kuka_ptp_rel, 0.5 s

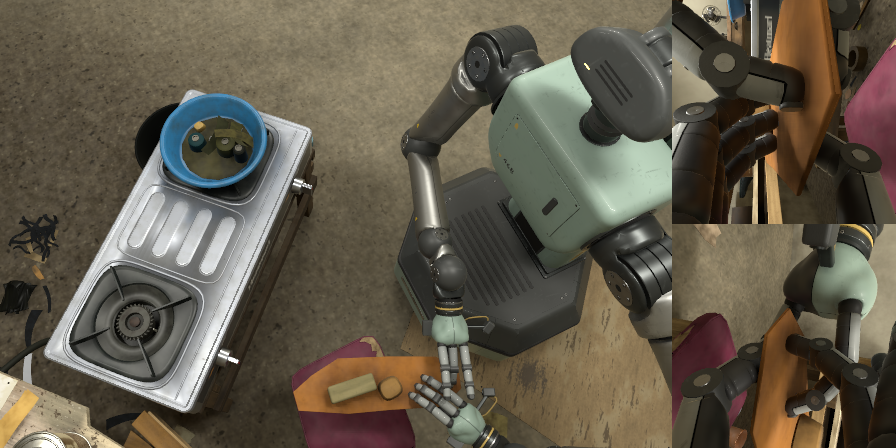R joints 13 11 -64 112 -13 -40 22, 368 245 472, 35 83 -42, 17 39 91, 0, tips 0 -9 144, 23 87 141, 0 8 146, -23 78 145. L joints -8 76 -40 106 6 42 46, 433 238 468, 44 -89 -13, -6 11 -99, 0, tips 0 5 143, 23 -11 146, 0 -11 146, -23 -10 145. Torso joints 320. Camera 665 235 1703, -17 -32 -93, -91 42 2

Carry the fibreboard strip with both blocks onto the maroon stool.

R: PTP_REL {A1 -1.84, A2 0.42, A3 -2.90, A4 -11.32, A5 5.72, A6 11.87, A7 -5.28}
L: PTP_REL {A1 5.49, A2 -10.68, A3 -5.69, A4 -13.82, A5 -6.73, A6 5.30, A7 -8.97}
